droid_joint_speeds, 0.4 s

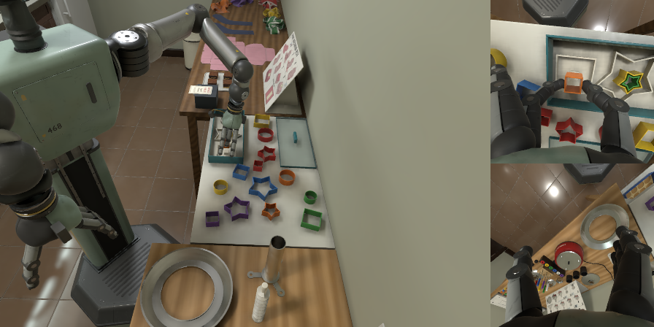R joints 145 38 -126 122 -70 36 76, 440 -205 355, 0 0 -100, 0 100 0, 126, tips 0 -75 145, 23 74 147, 0 74 147, -23 74 147. L joints 80 105 -103 119 -73 3 51, 244 486 82, -10 -18 -98, -62 78 -8, 24, tips 0 23 145, 23 -97 134, 0 -18 147, -23 -93 137. Torso joints 772. Base. Camera 860 -241 896, -41 58 -70, 79 61 5

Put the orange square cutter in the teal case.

[0.00, 0.00, 0.00, 0.00, 0.00, 0.00, 0.00, 0.00, 0.000, 0.000, 0.000, 0.000, 0.000, 0.000, 0.000, 0.000, 0.000, 0.000, 0.000, 0.000, -0.03, -0.05, -0.04, -0.06, 0.05, 0.00, -0.01, 0.93, 0.000, 0.000, 0.000, 0.000, 0.000, 0.000, 0.000, 0.000, 0.000, 0.000, 0.000, 0.000, 0.000, 0.000, 0.000, 0.000]
